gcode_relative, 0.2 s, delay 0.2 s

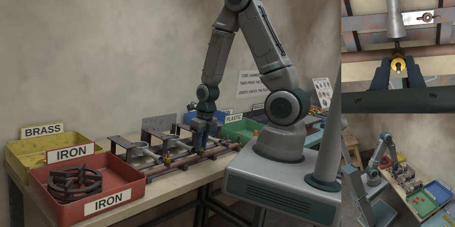R 356 -74 47, 1 -1 -100, -31 -95 1, 25. Base. Camera -30 960 470, 44 -86 -26, -87 -48 9

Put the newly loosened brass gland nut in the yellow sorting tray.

G91 G1 X0.2 Y0.2 Z3.8 A0.0 B0.0 C0.0 S0.0
